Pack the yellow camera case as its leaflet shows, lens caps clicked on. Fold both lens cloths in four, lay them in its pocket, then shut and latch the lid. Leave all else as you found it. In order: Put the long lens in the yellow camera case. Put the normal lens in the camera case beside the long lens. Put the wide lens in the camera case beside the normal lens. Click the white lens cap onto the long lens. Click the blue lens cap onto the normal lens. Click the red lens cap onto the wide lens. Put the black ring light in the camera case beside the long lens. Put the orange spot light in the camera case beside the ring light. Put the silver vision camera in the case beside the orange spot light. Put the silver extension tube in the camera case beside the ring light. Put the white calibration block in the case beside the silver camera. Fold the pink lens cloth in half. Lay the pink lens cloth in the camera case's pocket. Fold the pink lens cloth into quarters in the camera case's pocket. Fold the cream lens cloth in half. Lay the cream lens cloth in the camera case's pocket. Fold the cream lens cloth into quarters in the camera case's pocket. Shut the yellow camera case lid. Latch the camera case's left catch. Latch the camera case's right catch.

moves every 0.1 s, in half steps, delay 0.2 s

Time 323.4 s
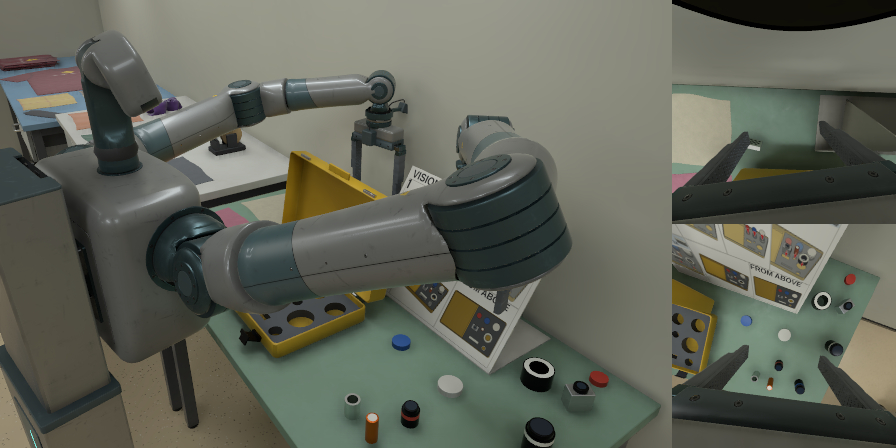C528 R562630434500600500572500431128e543553351 L532644570500600500572500430128e447588572

R497498500 L497498500
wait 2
Re504494505 Le503500497
Re507492505 Le503498500
hold
Re509486505 L497500500e503494500
R497500500e509484505 Le503492500
Re511478507 Le503488500
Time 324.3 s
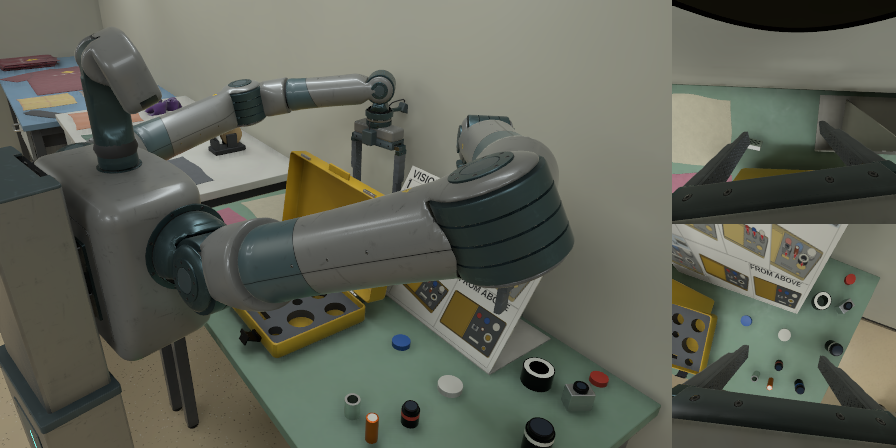C528 R562630434500600500572500430128e544552351 L532644570500600500572500430128e447587573

Re512478506 Le501488502
Re513476507 Le501486502
Re513474507 Le501484502
Re513472507 Le501482502
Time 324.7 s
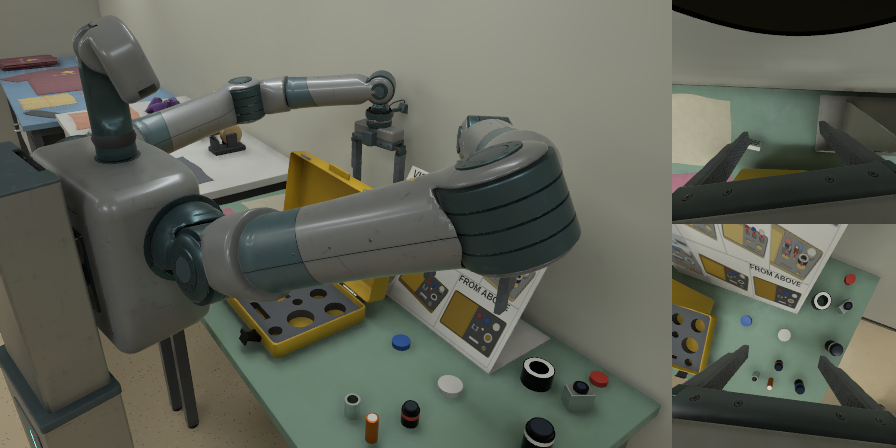C528 R562630434500600500572500430128e545549352 L532644570500600500572500430128e447585573

Re515470509 L496500501e501482502
Re516468510 Le503480500
Re516466510 Le503480500
Re516466510 Le503480500
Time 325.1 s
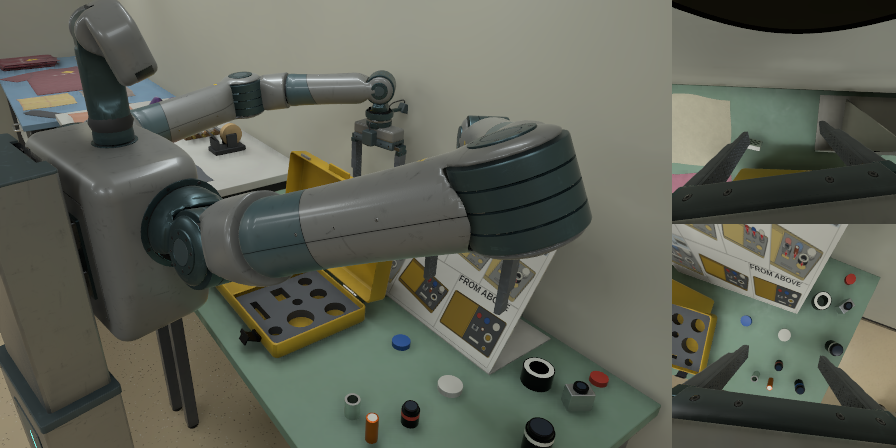C528 R562630434500600500572500430128e547544352 L532644570500600500572500430128e446581574

Re517466512 Le504482499
Re517464512 Le504480499
Re519464513 Le503480497
R496498498e519462513 Le505478496
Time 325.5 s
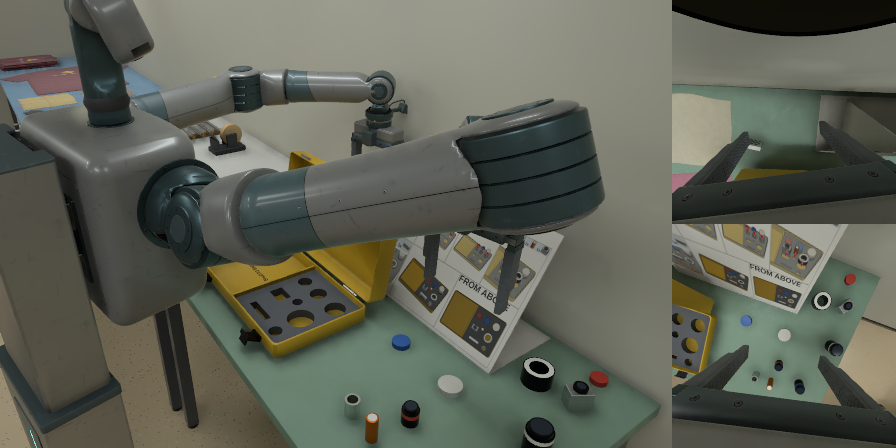C528 R562630434500600500572500430128e550539353 L532644570500600500572500430128e446578574

Re518460516 Le505476496
Re520460518 Le505476496
Re519458520 Le506476495
R497498500e519458520 Le505476493
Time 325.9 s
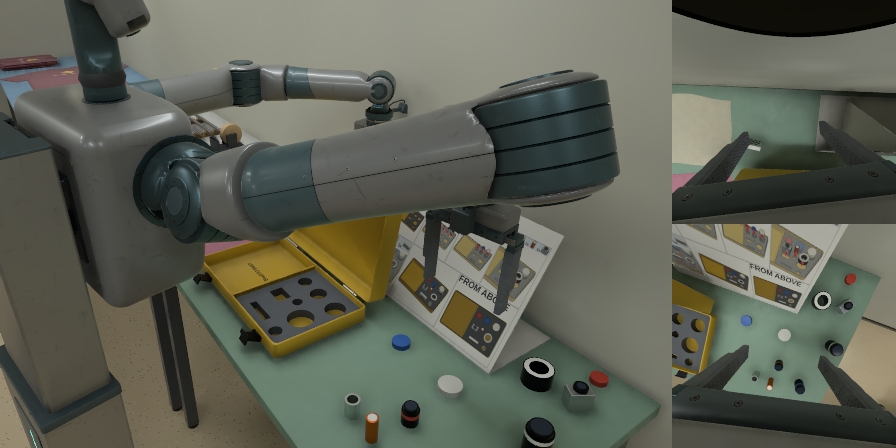C528 R562630434500600500572500430128e551534355 L532644570500600500572500430128e446575574

Re519460520 Le506476492
Re519460520 Le506476492
Re520460522 Le506478492
Re520458525 L497498500e507476489
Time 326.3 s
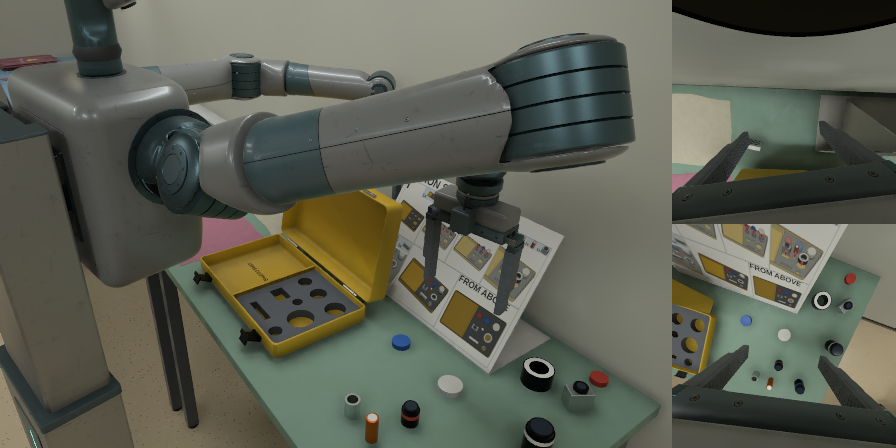C528 R562631434500600500572500430128e554528357 L532644570500600500572500430128e446571574

Re520458525 Le507476489
Re519460526 Le507476489
Re517464525 Le507478489
Re517466525 Le507480489
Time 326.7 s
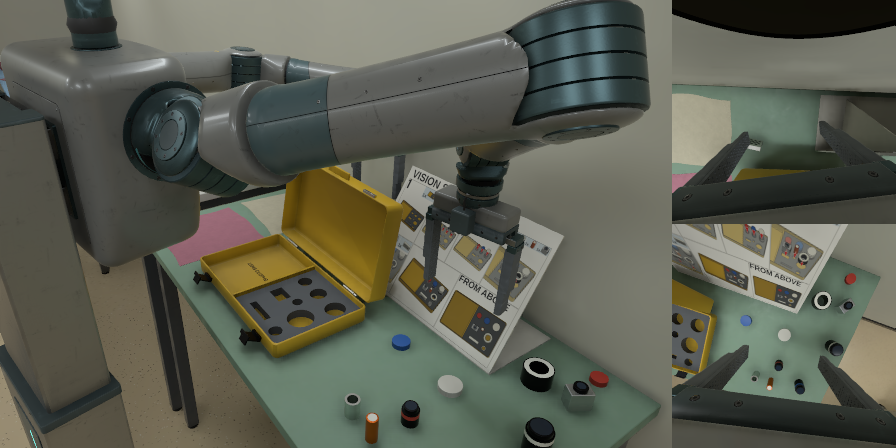C528 R562631434500600500572500430128e558520361 L532644570500600500572500430128e447566573

Re517468525 Le508480488
Re519468526 Le507480487
R497496500e520466528 Le509478485
R496496498e518466529 Le509478485
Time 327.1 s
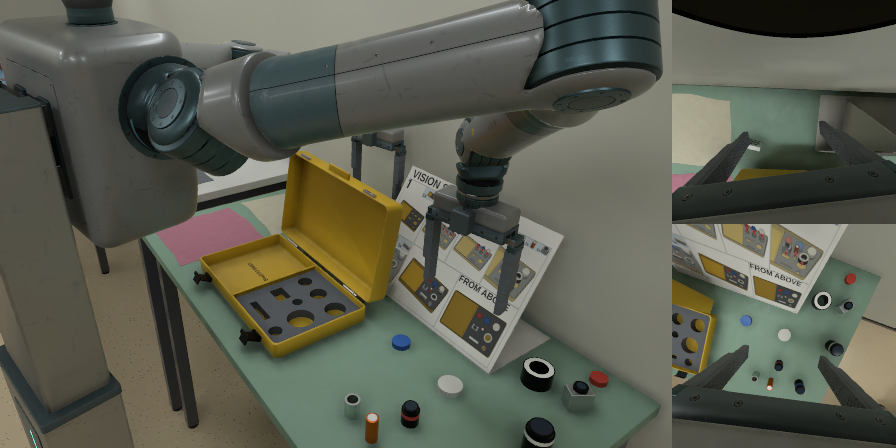C528 R562631434500600500572500430128e559516363 L532644570500600500572500430128e447563572

Re516470526 L496496498e509480485
Re513476523 Le507484487
Re512482518 Le508488488
L497496500
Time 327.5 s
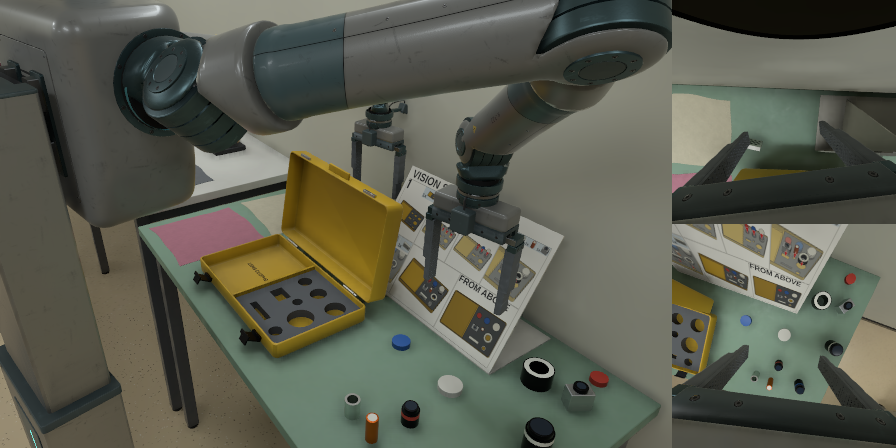C528 R562631434500600500572500430128e562510367 L532644570499600500572500430128e448559570

Re507488515 Le507492489
R497496500
R497494500e506490513 Le506496492
hold
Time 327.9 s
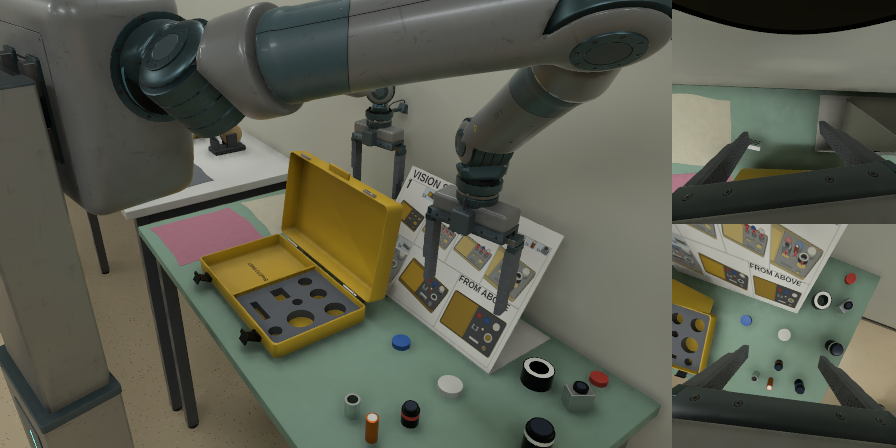C528 R562631434500600500572500430128e563508369 L532644570500600500572500430128e448557570

hold
hold
hold
hold
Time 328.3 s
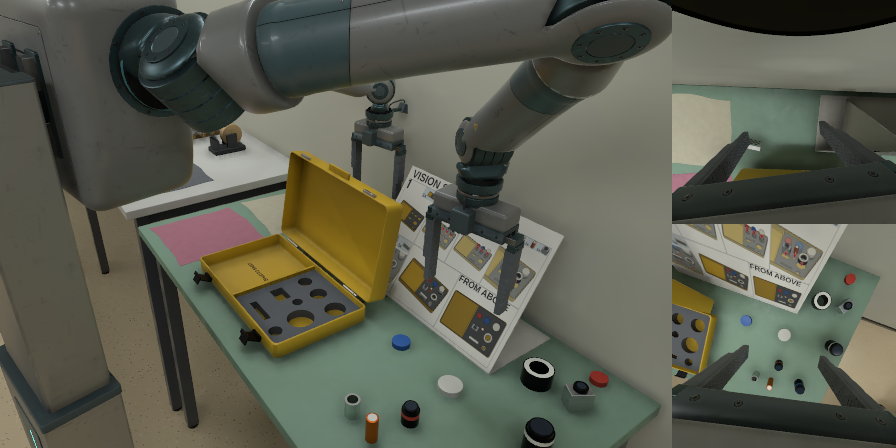C528 R562630434500600500572500430128e564507369 L532644570500600500572500430128e448557569

R500496497
R511496491500502497500
R526496481501504494500
R540494470499508493500
R554494459501510492500
R565496447500512490500
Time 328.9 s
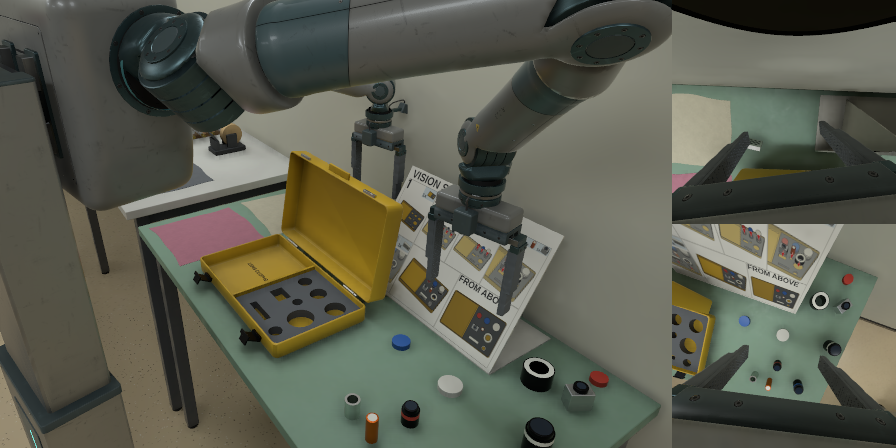C528 R563630433501600500571500430128e563508368 L532644570500600500572500430128e448557569

R573498435500512490500
R576502425498514488500
R577508417498514491500
R571516413498516491500
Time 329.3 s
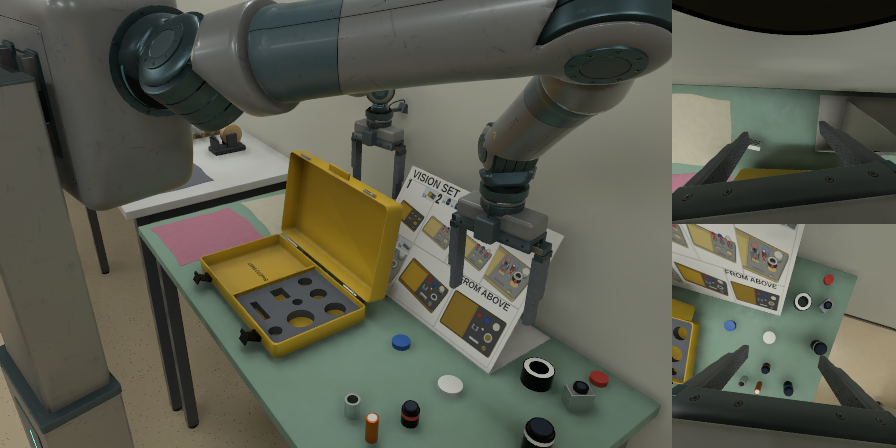C528 R575630424506600500566496425128e558512356 L532644570500600500572500430128e448557569

R565526411498516494500e469558433
R554536415499514496500e468570436
R545544419499512498500e469580443
R534554428498510501500e472588453
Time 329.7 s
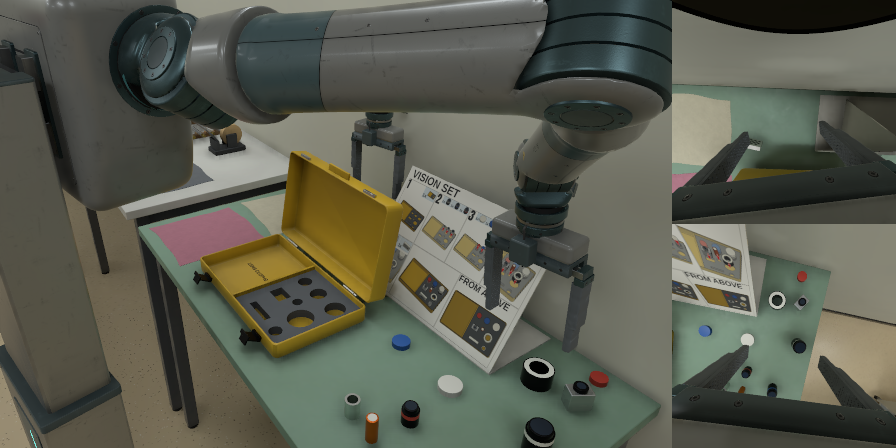C528 R585632413509600500561494421128e554517347 L532644570500600500572500430128e448557569

R522562438500508503500e477596462
R511566453499506506500e472602469
R502568465499502506500e478606476 Le508502494
R496568480501500507500e481608487
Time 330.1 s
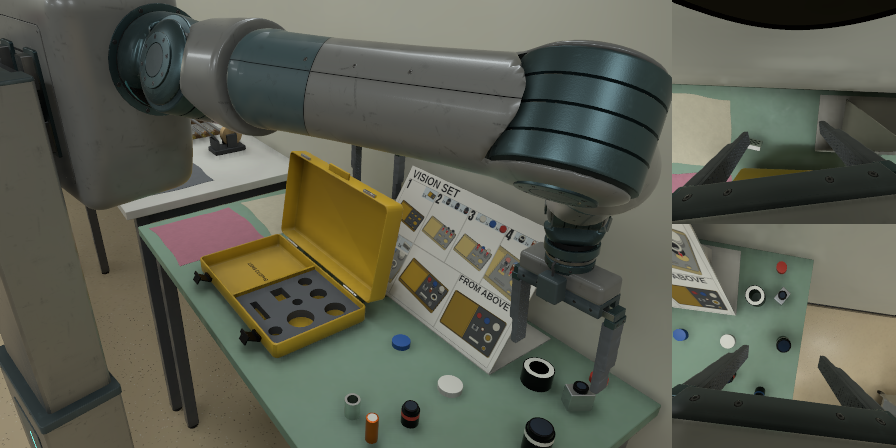C528 R593642401508600499556495417128e549532338 L532644570500600500572500430128e448557569

R492566494501498507500e486600496
R490560503501496507500e490592503
R491554508501496507500e493584511
R490544510e494570512
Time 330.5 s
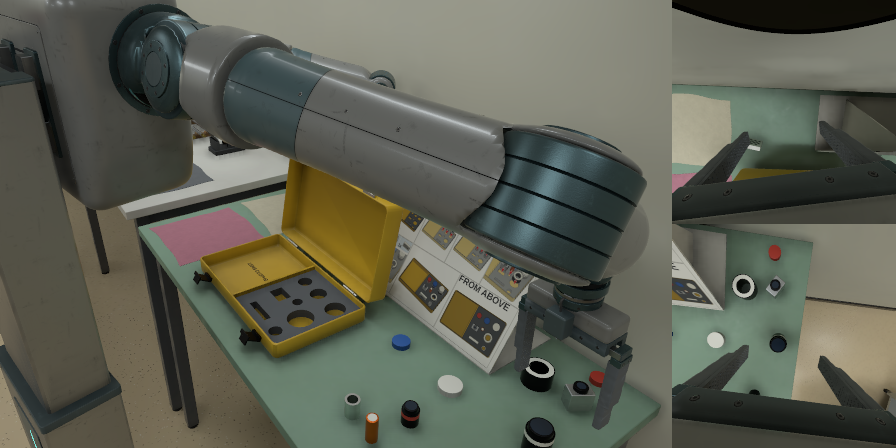C528 R593653397504600499555498417128e547546336 L532644570500600500572500430128e448557569

R490534510501496504500e497554513
R492522509
hold
hold
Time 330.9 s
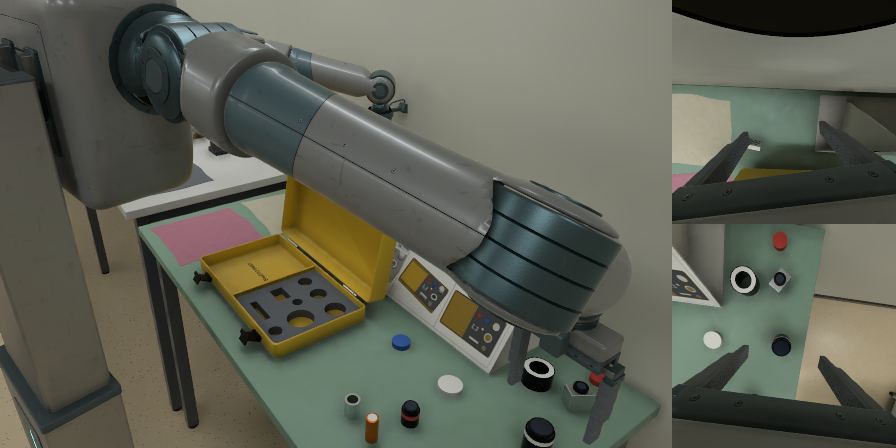C528 R592660399500600500557500418128e546554338 L532644570500600500572500430128e448557569

R497500500
hold
hold
hold
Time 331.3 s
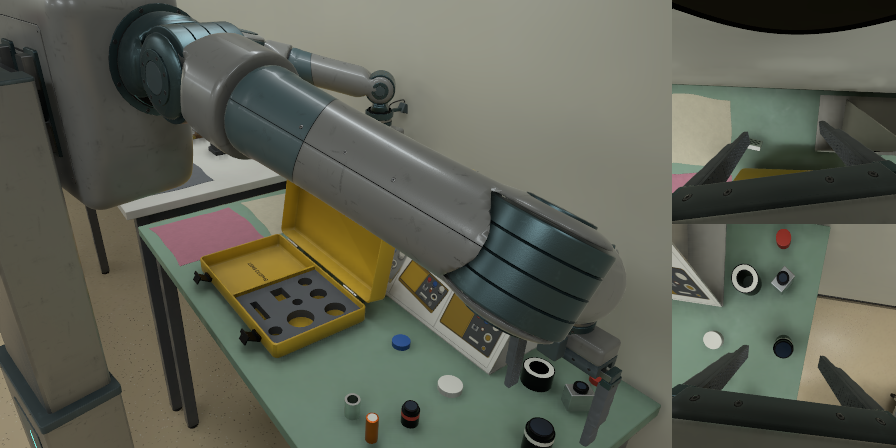C528 R591661400500600500558500418128e546555338 L532644570500600500572500430128e448557569

hold
hold
R494494499
hold
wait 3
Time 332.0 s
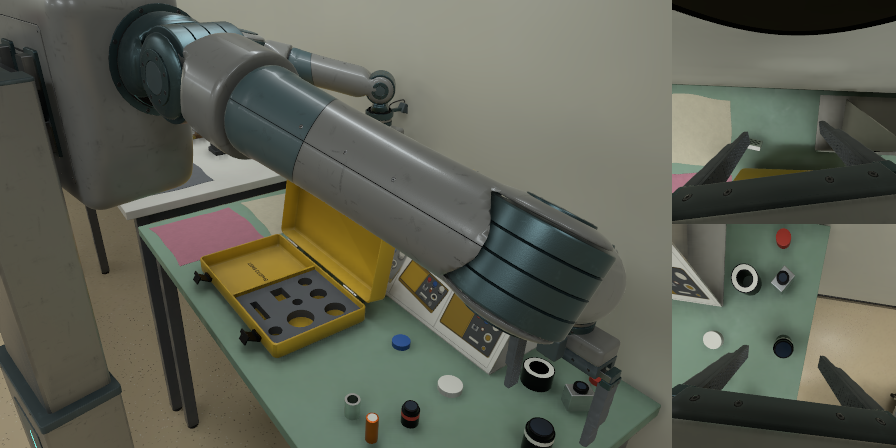C528 R591661400500600500558500418128e546555338 L532644570500600500572500430128e448557569

R496500498500500500495
R496506498500500500484
R496518498
R497528500500500500483
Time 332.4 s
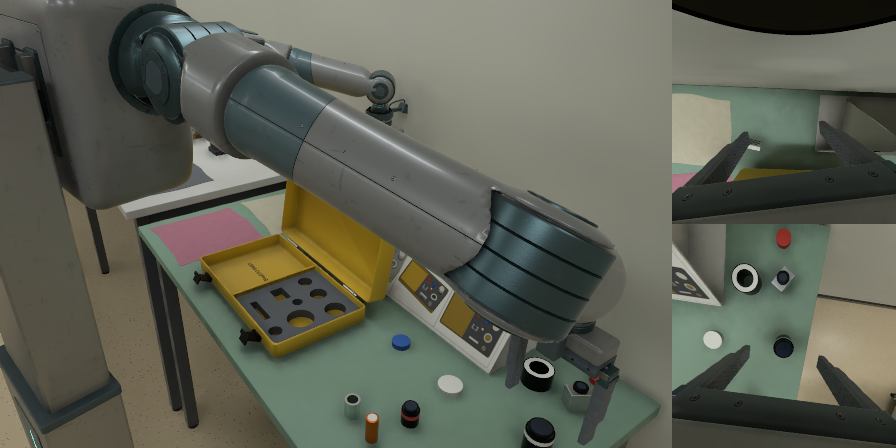C528 R591661400500600500558500418113e546555338 L532644570500600500572500430128e448557569

R497538500
R496546501500500500483
R496550501
R496552501500500500488
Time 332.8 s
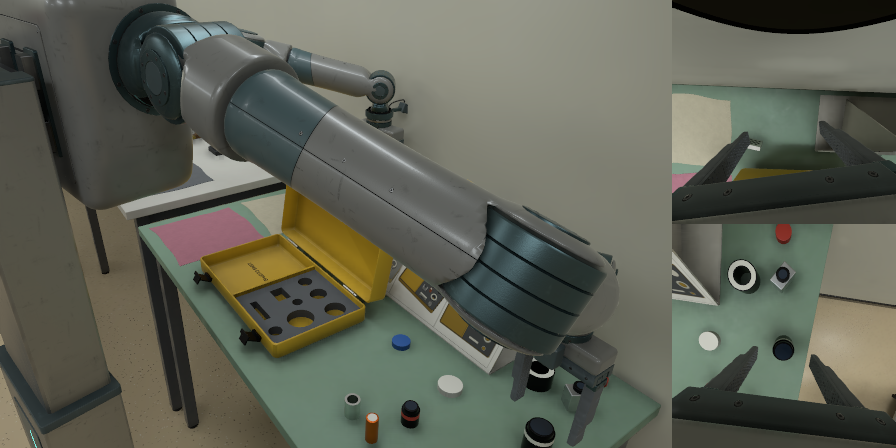C528 R591666400500600500558500418081e546558338 L532644570500600500572500430128e448557569

R496548501
R497542500499500498496
R498532501
R498522501
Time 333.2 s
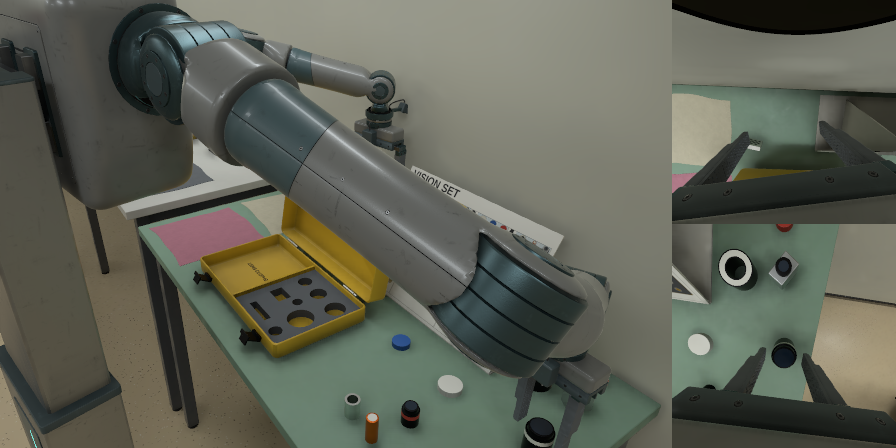C528 R591675400499600500558500418062e544567341 L532644570500600500572500430128e448557569

R497512500
hold
hold
hold
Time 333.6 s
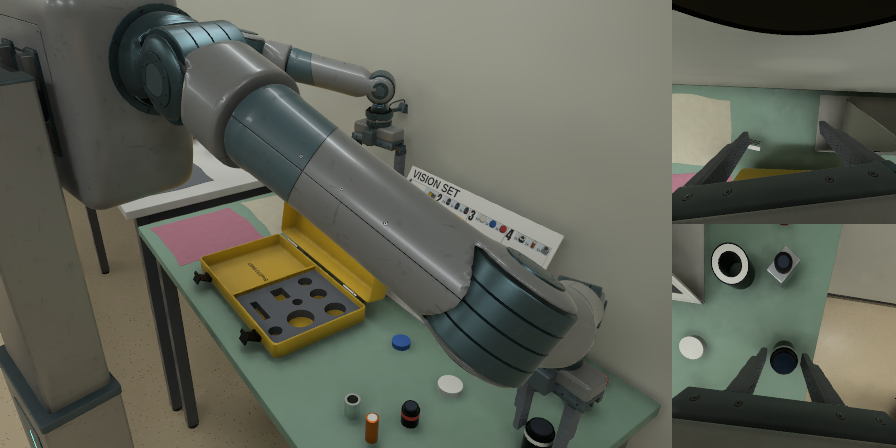C528 R591678400500600500558500418062e544570341 L532644570500600500572500430128e448557569

hold
R497498500500500500460
R497498500500500500460
R497498500500500500460
R497496500500500500490
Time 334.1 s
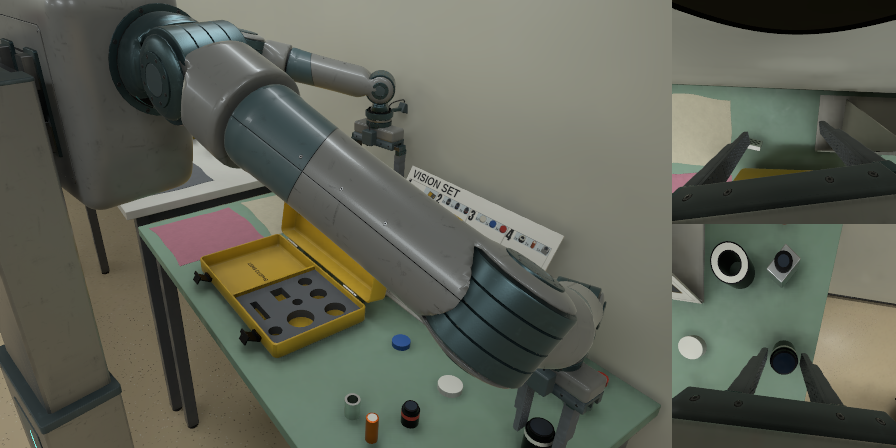C528 R591678400500600500558500418045e543570341 L532644570500600500572500430128e448557569

R497496500500500500490
R497496500500500500490
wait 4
R497488500
R497476500
R498456501
R495438504502500499500
R484418513
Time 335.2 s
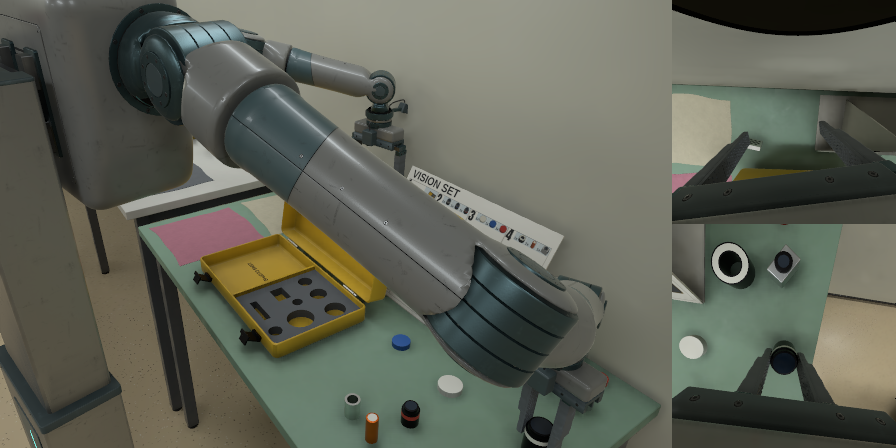C528 R591677400500600500558500418045e544568341 L532644570500600500572500430128e448557569

R469412528
R451426548
R434448564
R423472576
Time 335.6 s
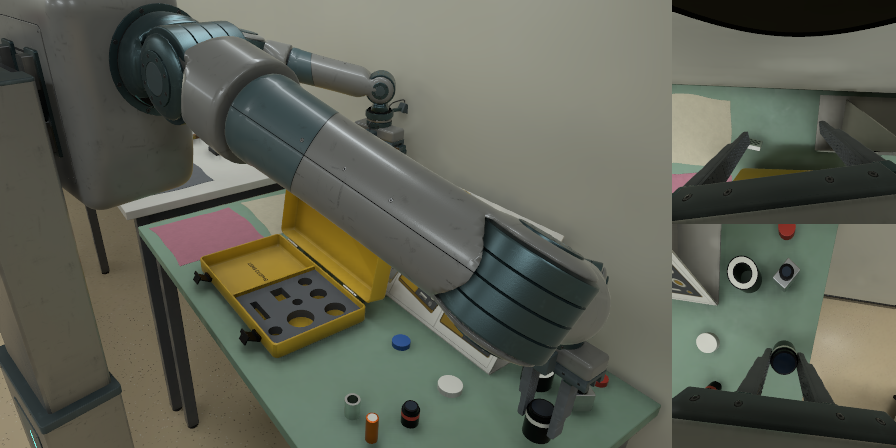C528 R589665402501600500558500418045e546559339 L532644570500600500572500430128e448557569

R415486582
R412494585
R411496588
R412496585e493584539
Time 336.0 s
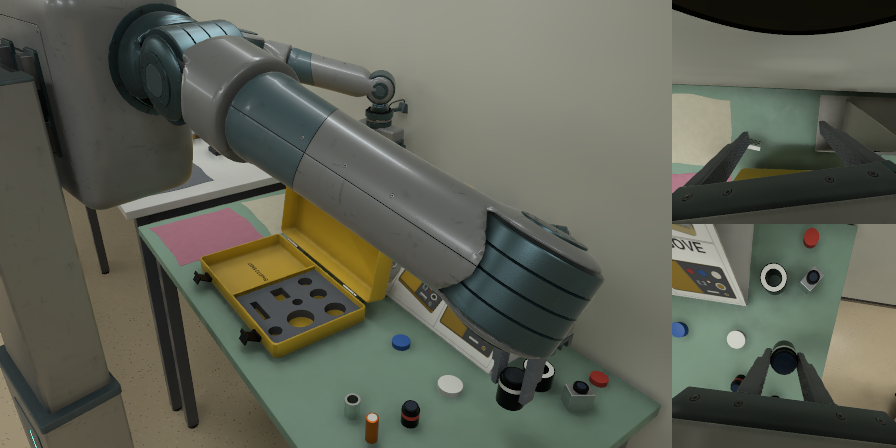C528 R579661412500600500558500418045e546561340 L532644570500600500572500430128e448557569

R413496584
R415496585
R413496586
R411496588
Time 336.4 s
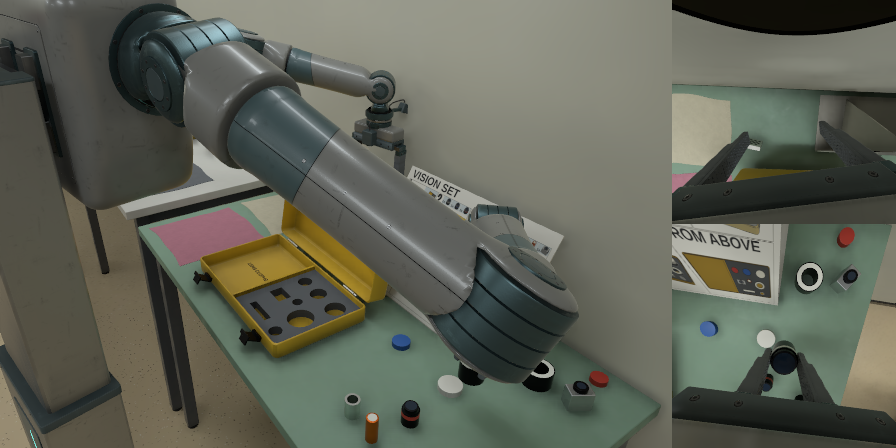C528 R564661427500600500558500418045e545576347 L532644570500600500572500430128e448557569

R411496588
R412496585
R413496584e486586581
R412498585501500502500e483586586
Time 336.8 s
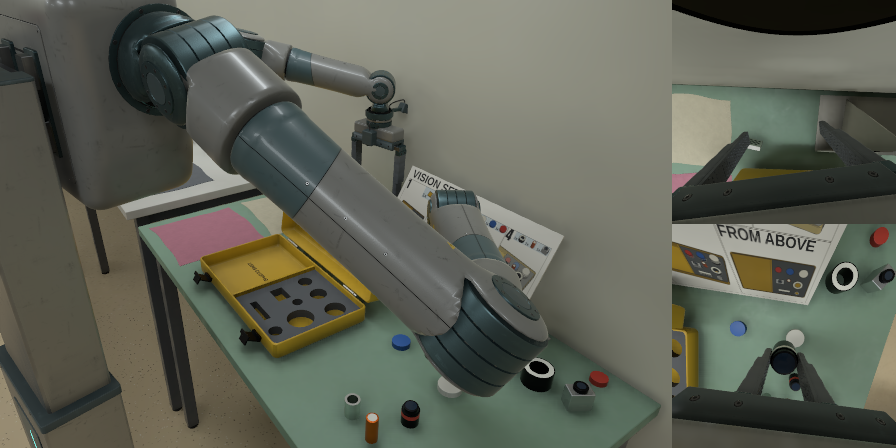C528 R551661440500600500558500418045e544589357 L532644570500600500572500430128e448557569

R410498586e479584595
R411496588e491566600
R411496588e502548604
R413496586e512528606
